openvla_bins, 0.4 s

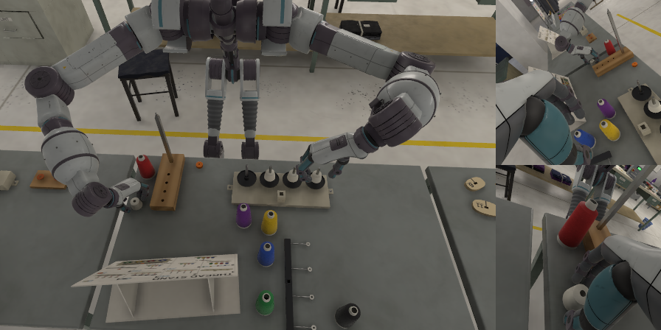R -432 142 1203, -1 57 82, 54 -69 49, 47, tips 22 25 153, 34 92 154, 9 91 155. L 201 23 874, -1 59 81, 100 -2 3, 46, tips 21 -25 153, 34 -91 155, 9 -92 154. Base. Camera 1850, 0 -58 -81

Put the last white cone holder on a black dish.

128 128 128 128 128 128 81 127 132 128 128 125 128 128 124 128 128 128 128 128 128 128 99 128 128 128 128 128 128 128 128 128 128 128 128
